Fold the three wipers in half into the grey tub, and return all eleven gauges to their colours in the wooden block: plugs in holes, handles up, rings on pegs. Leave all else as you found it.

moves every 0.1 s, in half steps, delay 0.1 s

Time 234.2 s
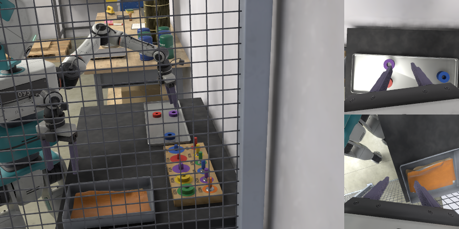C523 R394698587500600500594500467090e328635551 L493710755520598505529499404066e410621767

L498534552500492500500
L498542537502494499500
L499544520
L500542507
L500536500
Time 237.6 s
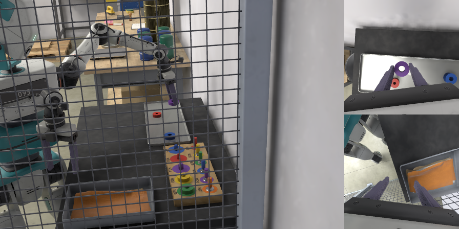C523 R394698587500600500594500467090e328635551 L492707757520598506526501404052e408621768

L504492409497516499500
L504498409500516500500
L504498409500518500500
L504500409498518501500
L503500407497518499500
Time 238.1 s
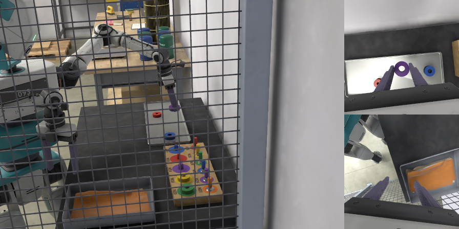C523 R394698587500600500594500467090e328635551 L494706731520598503510500401052e416622765

L503498407499518498500
L503498407500518500500
L503500410500520500500
L504500409497520499500
L504498409497518499500
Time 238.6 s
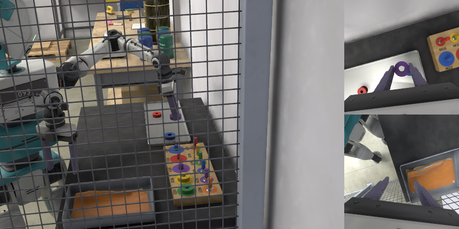C523 R394698587500600500594500467090e328635551 L494707709521598499494500400052e425627761

L503498407500518500500
L503500407500520500500
L504500409500520500500
L504498409500518500500
L503498407499518498500
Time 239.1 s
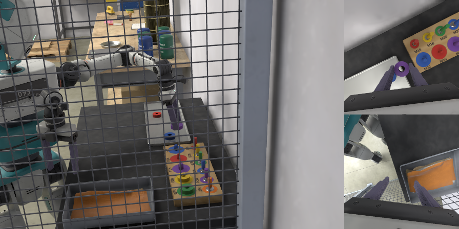C523 R394698587500600500594500467090e328635551 L495706681520598495475500403052e443649747

L503500407499518498500
L503498410499518498500
L503498410500518500500e534542418
L503500407500518500500
L504498409499518498500
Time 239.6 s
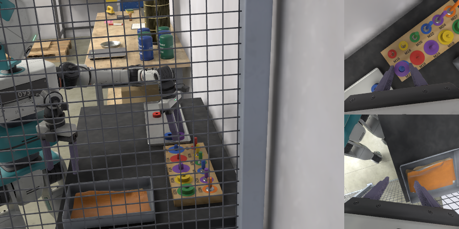C523 R394698587500600500594500467090e328635551 L496706658518598492460500408052e452662730

L502498415499516498500
L501500421499514498500
L503502424497512499500
L503502431498510501500
L502504441500508500500
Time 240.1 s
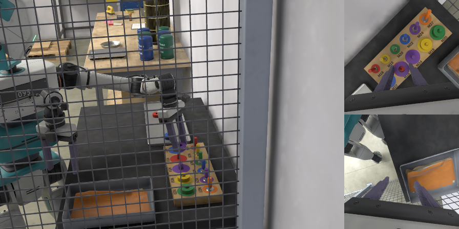C523 R394698587500600500594500467090e328635551 L497707635517598489448500415052e456667709

L501506447499508498500
L502510456499506498500
L502514463
L501518476
L500518486
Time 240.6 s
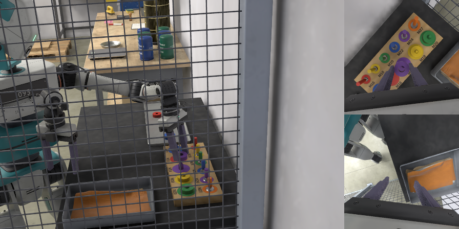C523 R394698587500600500594500467090e328635551 L497711622517598489444500417052e456668695

L501516494
L499514498
L498512501
L500512500
L500510500
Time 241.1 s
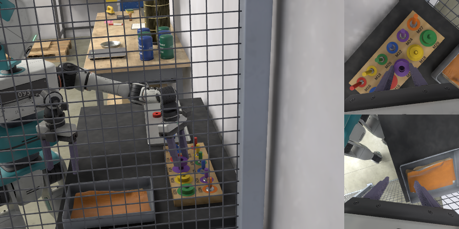C523 R394698587500600500594500467090e328635551 L497715622517598488444500417052e456670695

L500510500
L500510500
L500512500
L500512500
L498512501
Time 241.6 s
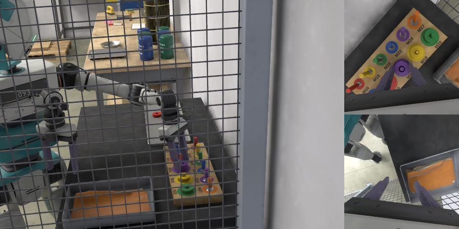C523 R394698587500600500594500467090e328635551 L498718621517598488444500417052e455672695

L498510501
L500506500
L500502500
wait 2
L500502500500500500512
L500500500
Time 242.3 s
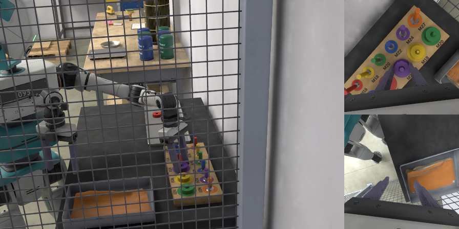C523 R394698587500600500594500467090e328635551 L497720621517598488444500417052e455672695

hold
hold
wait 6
L500494500
L500486500
L499472503
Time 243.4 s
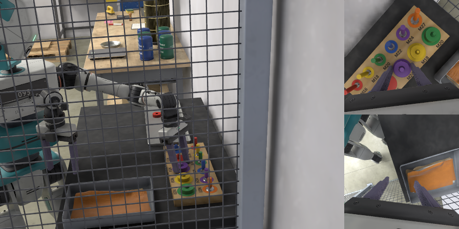C523 R394698587500600500594500467090e328635551 L497720621517598488444500417064e455672695

L498464508
L496462527500496500500
L492468546500492500500
L487478564500488500500e502490561
L484486578500486500500
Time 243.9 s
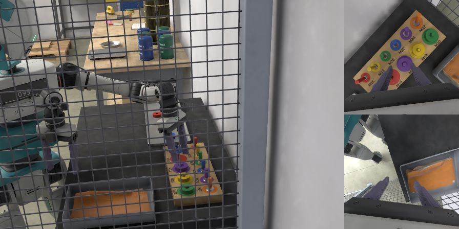C523 R394698587500600500594500467090e328635551 L496711627518598489446500416064e456670700

L485494586501484502500
L484500589501482502500
L484500589501482502500
L483500590501482502500
L483500590501480502500
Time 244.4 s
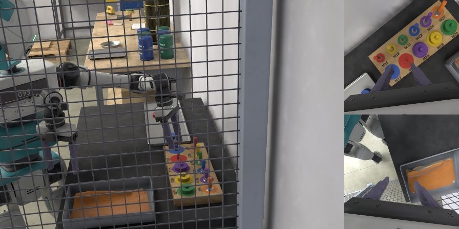C523 R394698587500600500594500467090e328635551 L492709653520598492462500408064e452665728

L483500590501480502497
L483500588501480502500
L483500588498480501500
L483500590498480501500
L483498590501480502500
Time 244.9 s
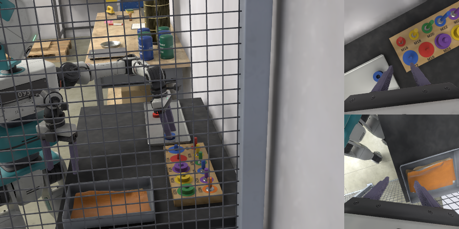C523 R394698587500600500594500467090e328635551 L487709678521598496480500402061e440644751

L484498589501478502500e440412547
L484500589500478500500e435424540
L483500590500480500500
L482500589501480502500
L482500589501478502500
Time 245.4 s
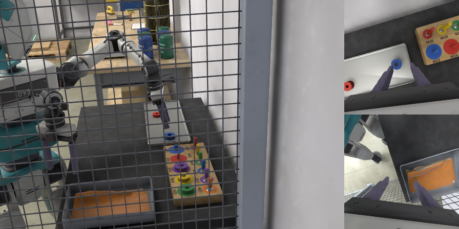C523 R394698587500600500594500467090e328635551 L483709700521598500498500400061e426626760

L483500590500478500500
L483500590500480500500
L484500589501480502500
L484500589501480502500
L483500590500480500500
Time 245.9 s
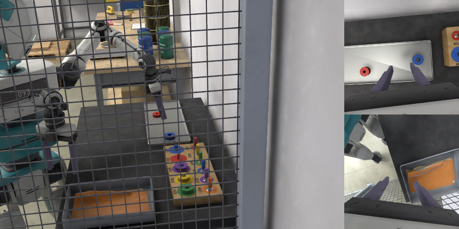C523 R394698587500600500594500467090e328635551 L479709725521598504518500402061e409615765

L483500590500482500500
L483500588500482500497
L483504588503482501500
L484508585503484501500
L485514579500486500500
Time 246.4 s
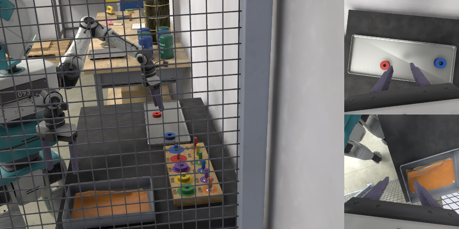C523 R394698587500600500594500467090e328635551 L474710749520598507535500406061e396612767

L486522569500486500500
L491534552501488502500
L494542538503492501500
L497546521e510520508
L497542507e512520507
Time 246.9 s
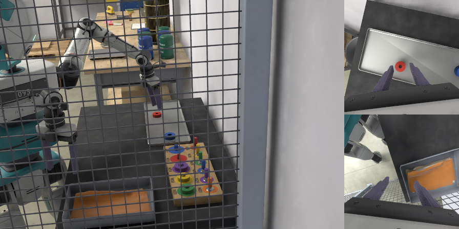C523 R394698587500600500594500467090e328635551 L471719767518598510546500411058e394616770

L500536500500500500500e514512503
L502530499
L501520502
L500512500
L499506498
